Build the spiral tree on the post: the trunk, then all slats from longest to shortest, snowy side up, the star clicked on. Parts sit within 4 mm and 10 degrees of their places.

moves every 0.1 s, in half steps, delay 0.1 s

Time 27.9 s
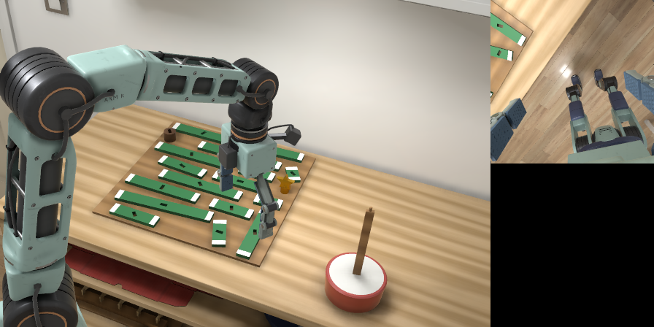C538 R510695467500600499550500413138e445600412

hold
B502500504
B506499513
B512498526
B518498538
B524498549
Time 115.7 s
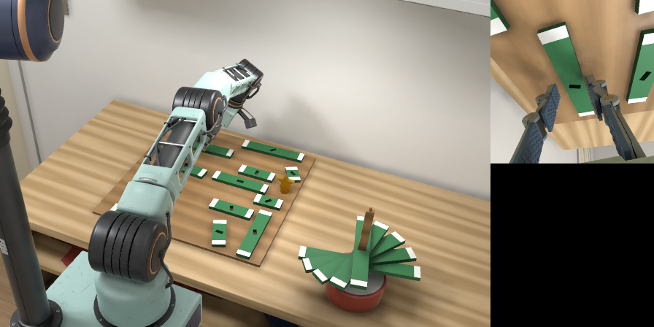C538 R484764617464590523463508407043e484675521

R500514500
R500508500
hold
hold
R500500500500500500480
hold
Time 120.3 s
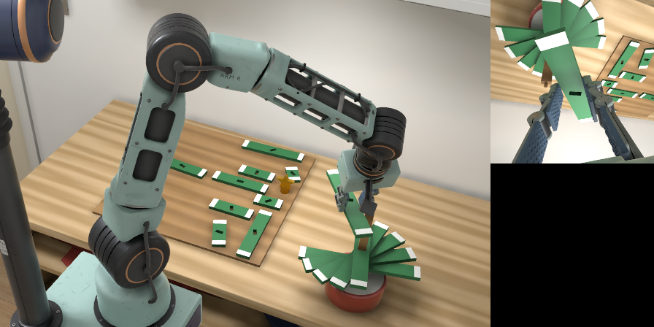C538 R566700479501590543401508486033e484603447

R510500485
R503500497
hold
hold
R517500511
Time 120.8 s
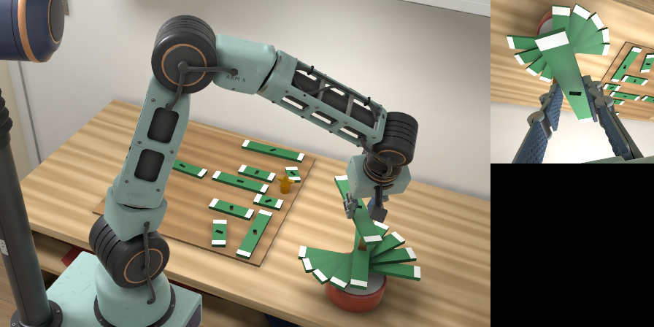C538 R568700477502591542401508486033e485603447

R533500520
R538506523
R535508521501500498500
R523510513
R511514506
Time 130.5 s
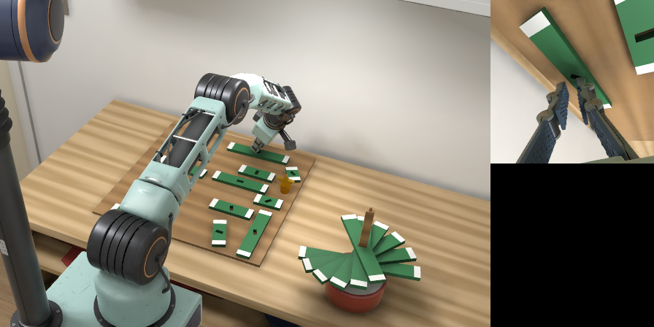C538 R520765615481584550440531426014e496661513

R479500493
R479500493e483484502
R479500493e482486503
R481500495e490488500
R482500493
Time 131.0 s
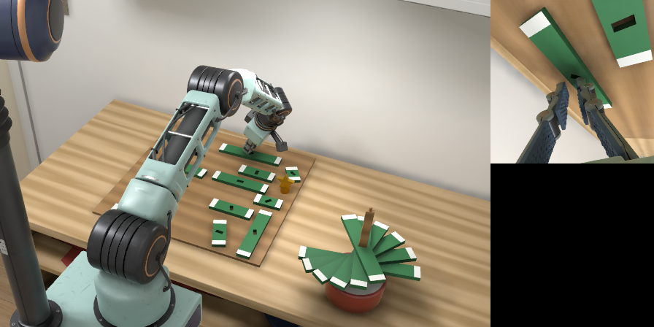C538 R514765613481584550440531426015e493657513

R482502493
R479500493
R479500493
R481500495
R484502494
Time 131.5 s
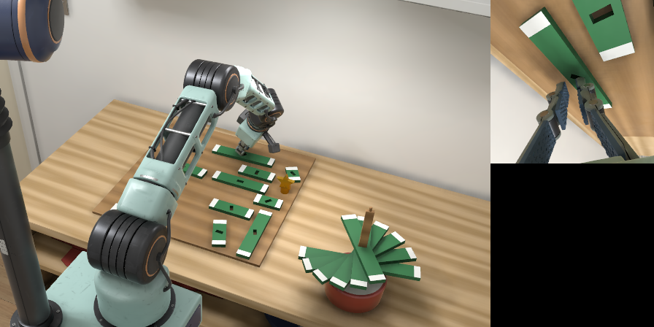C538 R509764612481584550440531426015e491653512

R491502498
R497498500
R500486500
R500472500
R500468500
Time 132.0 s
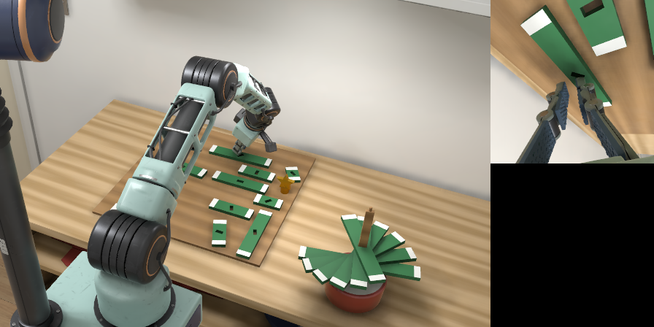C538 R508761611481584550440531426015e490651511

R500474500
R500484500
hold
hold
R504498498496496499528
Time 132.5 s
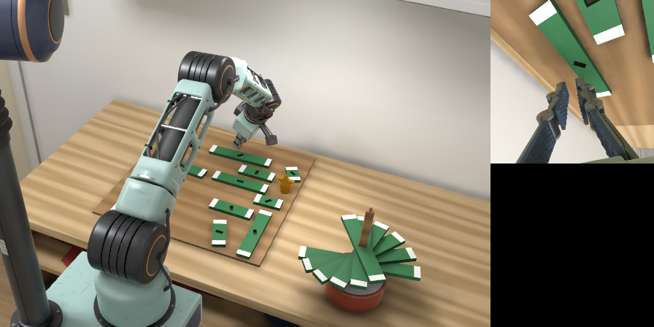C538 R508758611481584550440531426015e489649510

R508494496491494495500
R509490495487490494500
R508488494481484495500
R511484493478482492500
R511484493476482491500
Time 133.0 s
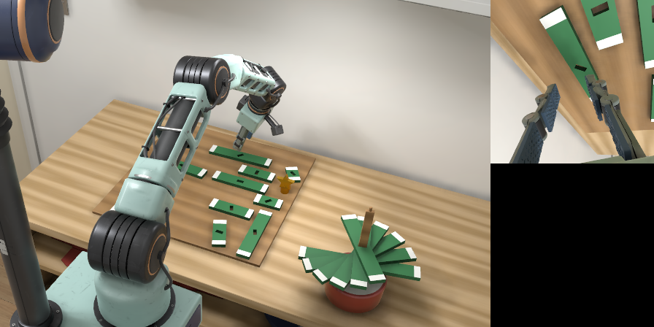C538 R511754609481593533453521414043e486654514

R511488493479482491500
R512496492481484492500
R511510493484488494500
R507522495488492495500
R503526497494494498500
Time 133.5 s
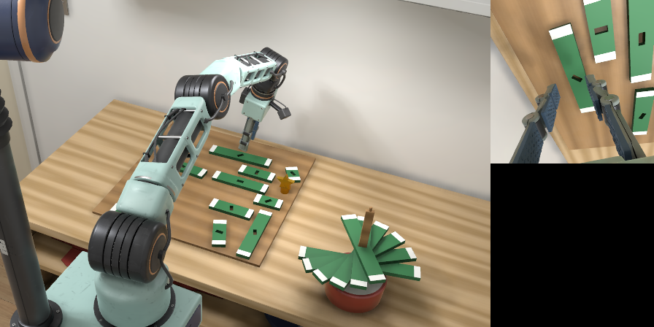C538 R513756607485598516464509407043e487667518

R501522498
R500514500500500500500
hold
hold
hold
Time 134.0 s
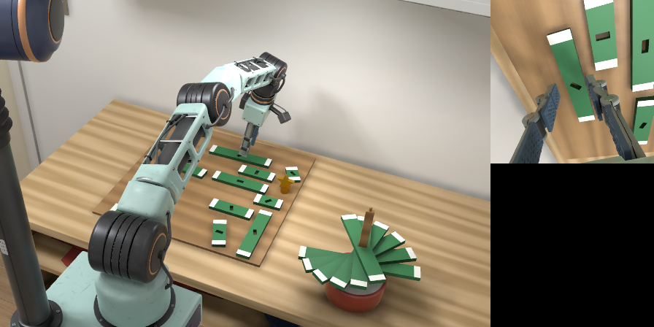C538 R513759607485598515464509407043e487670519

R502510501
R502522501
R502530501
R500526503
R500522500
R500518500
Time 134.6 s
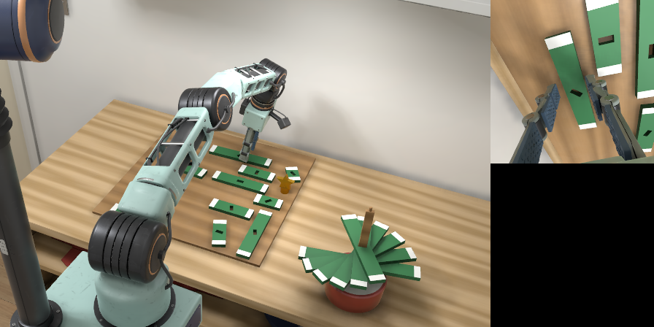C538 R513765607484598515464509407043e488674520

hold
R500502500
R501500498500500500480
R500500500
hold
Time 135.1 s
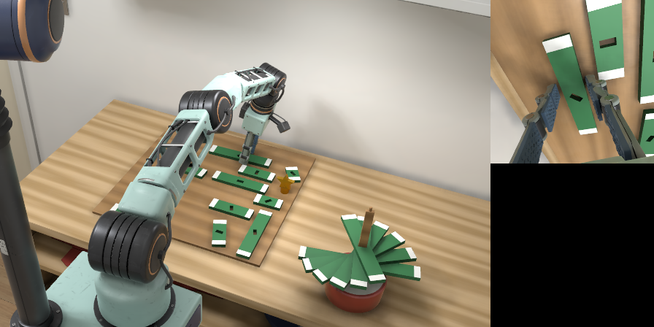C538 R514766607484598516464509407040e488675520

hold
hold
hold
hold
hold
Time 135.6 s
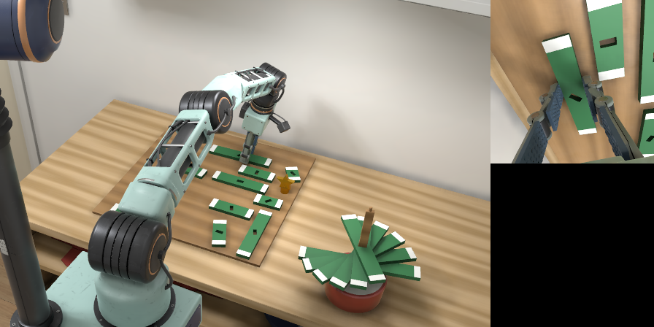C538 R513766607484598515465509407032e488675520

R501482496
R503460490500502500500
R512438473500504500500
R521430453500508500500
R527428436500510500500
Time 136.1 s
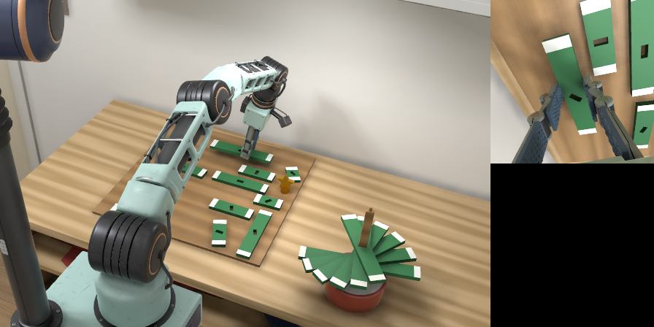C538 R516755602485597517461510408032e487659516

R530430429497512500500
R533436426497512500500
R534440421497512500500
R536442418497514500500
R535442420499514502500
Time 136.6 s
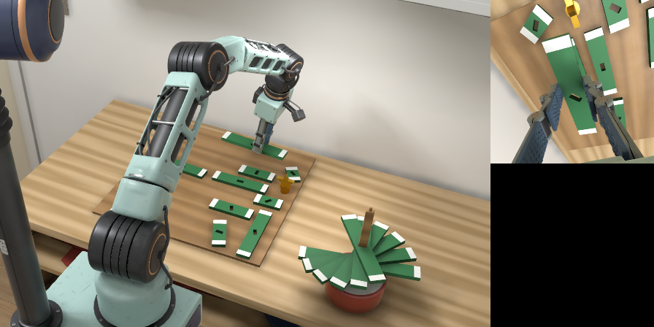C538 R525737581487597518450510414032e485635503

R535444420499512502500
R536446418497512500500
R538450417497512500500
R536450416497512500500
R537450414499514502500
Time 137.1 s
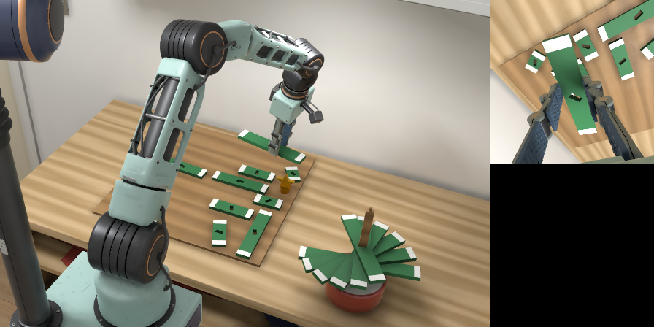C538 R534724561489597519441509420032e484620488

R536452416500514500500
R539456415498512499500
R537456414497512500500
R537458414499514502500
R540458411500514500500
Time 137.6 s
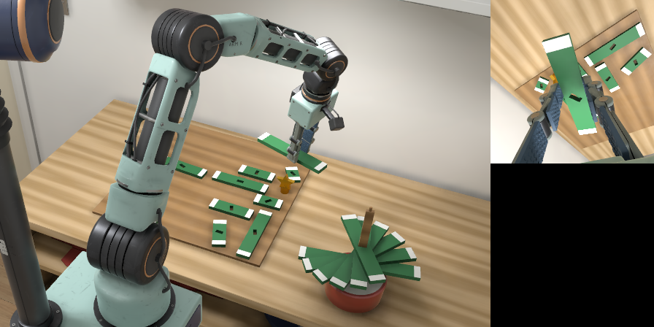C538 R544711537492597521432509428032e483610473

R540460411500512500500
R539464413497512500500
R539466413497512500500
R538468410499514502500
R540472408500514500500
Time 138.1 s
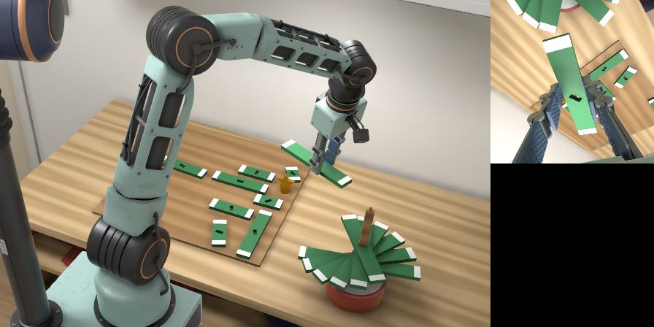C538 R555700512494598521423509437032e482605462

R541476407500512500500
R541484407498510499500
R541492409498510499500
R535504420
R529514433
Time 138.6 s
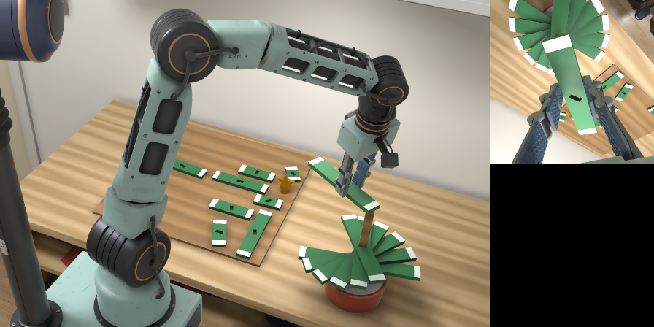C538 R567696485497597522417510446032e485604455

R520520454
R512520473
R506512489
R503504497
hold
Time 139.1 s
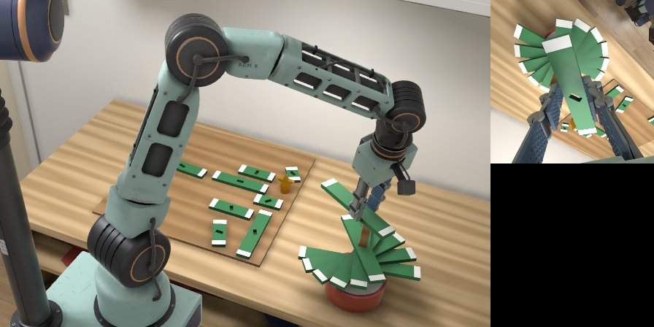C538 R570700478497598522417509445032e488605456

hold
R515500510499502502500
R533502520
R541506523500502500500
R535508521e527518527
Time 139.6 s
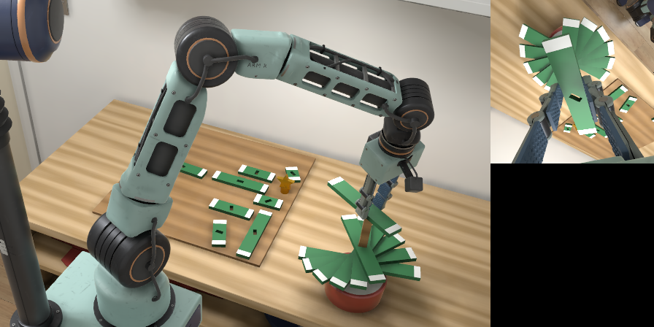C538 R576701482496598521416508446032e493608459

R521510512501502498500
R508514506
R503516500
R501516498
R500516500
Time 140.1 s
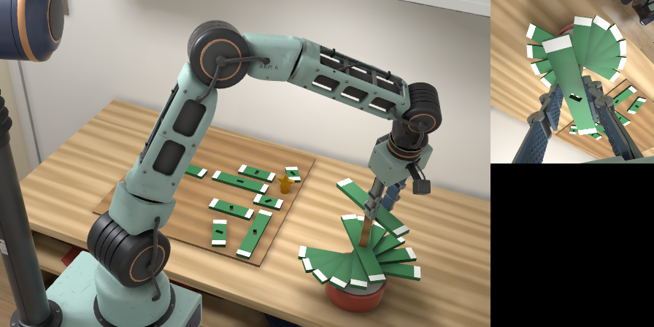C538 R579704483497598522416509447032e496611463

R499514502
R500508500
hold
hold
hold
R500520500
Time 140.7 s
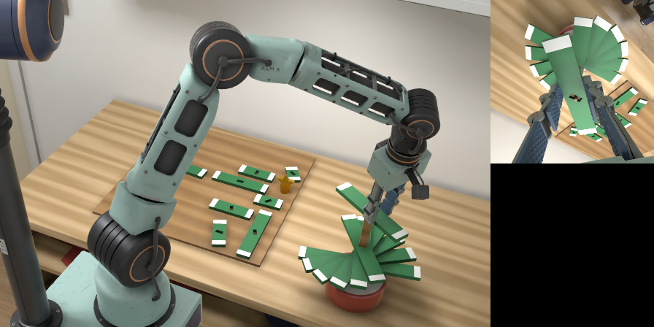C538 R578706483497598522416509447032e497611463

R500542500
R499564502
R500578500
R500578500
R500566500
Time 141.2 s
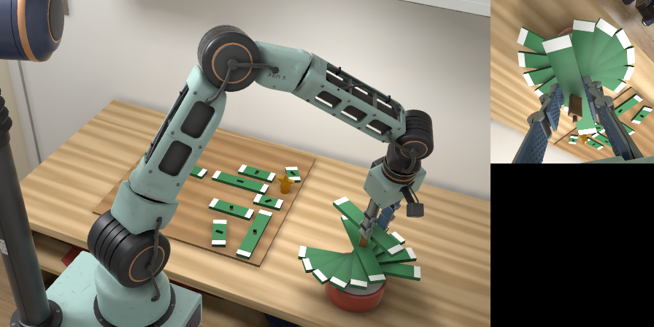C538 R578721483496598522416509447032e502615466

R500546500
R500530500
R500514500
hold
hold
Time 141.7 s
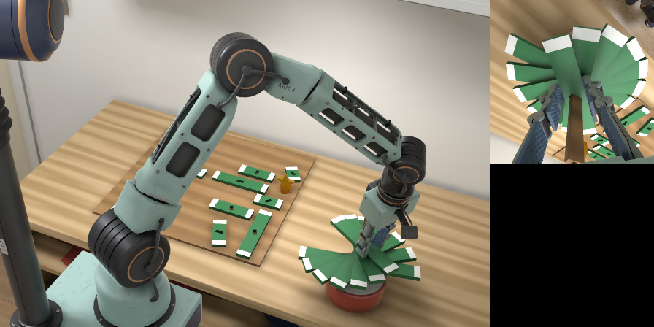C538 R579731483497598522416509447032e505617468

R500500500499500502510
hold
hold
R498500499
R500490497
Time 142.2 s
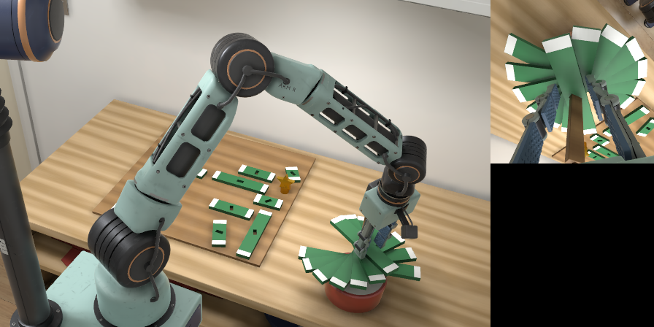C538 R578731483496598521416508447043e505618468

R504472495500502500500
R505446494500506500500
R503422490497512500500
R499406492494518501500
R493400496493522502500
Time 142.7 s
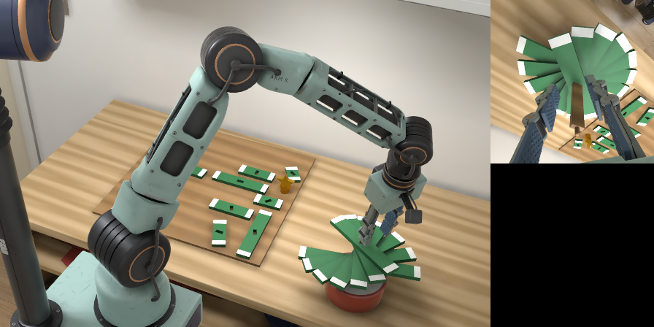C538 R579714481498598519411507454043e498612465

R484408507495522503500
R470426517496520502500
R455450530496518502500
R442474543496518502500
R435498550495520503500
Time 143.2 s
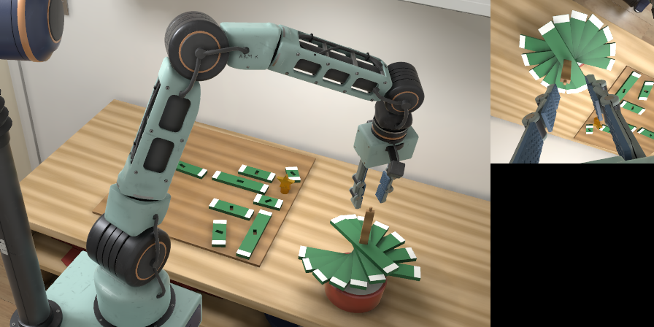C538 R569696487501599515404505472043e485606461

R427520557495520503500
R426538561495522503500
R429550558495524503500
R434556555496524502500
R434562555496524502500
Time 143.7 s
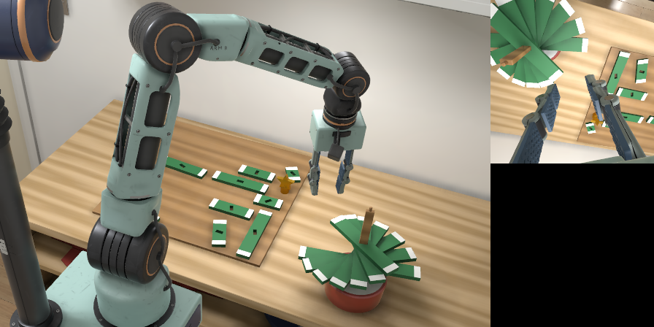C538 R550707503502599510400502494043e475604462

R438564553495522503500
R442568551495522503500
R445572548496524502500e482520553
R443574547496524502500
R446576546494522501500
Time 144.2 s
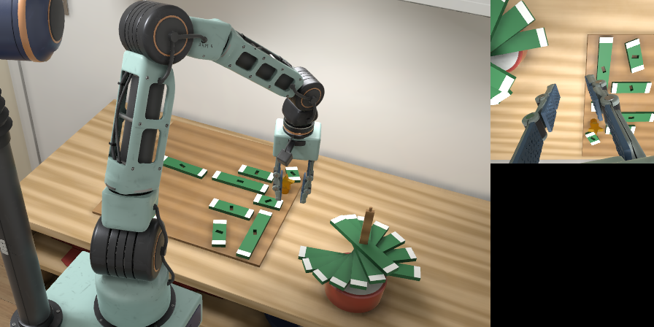C538 R534726517502600505401501516043e470608474

R449580543496522502500
R453582541496522502500
R455584538496522502500
R463582532496516502500
R471576525499508502500
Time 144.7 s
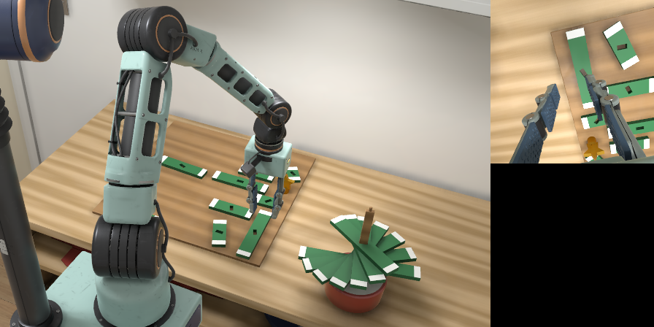C538 R520751528500600499406501535043e467619492

R482558516
R492542506
R499524502
R500510500
hold
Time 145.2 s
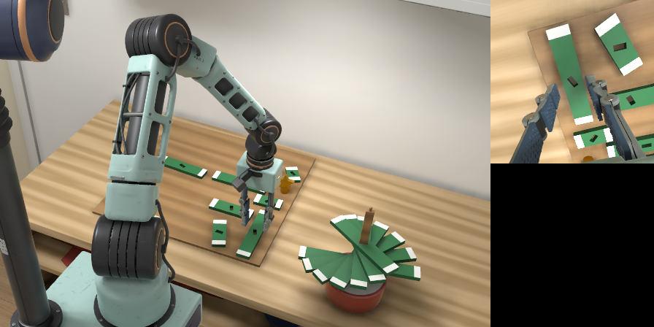C538 R519760530500600499406500535043e469625498

hold
hold
R499510502
R499520502
R500526500
